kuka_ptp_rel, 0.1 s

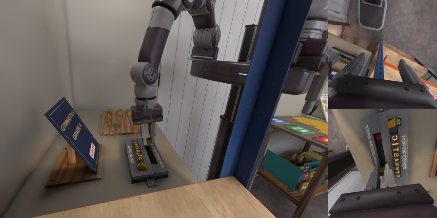R joints -16 48 43 69 8 26 116, 420 -70 906, -12 3 -99, 94 -30 -13, 17. L joints 5 4 20 142 0 14 -5, 269 209 1111, 0 0 -100, 0 100 0, 94. Torso joints 877. Base. Camera 672 307 1166, -60 -74 -30, -79 60 11

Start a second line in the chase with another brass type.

R: PTP_REL {A1 0.06, A2 0.31, A3 -0.01, A4 -0.21, A5 0.01, A6 -0.09, A7 -0.08}
R: GRIP(10.0)
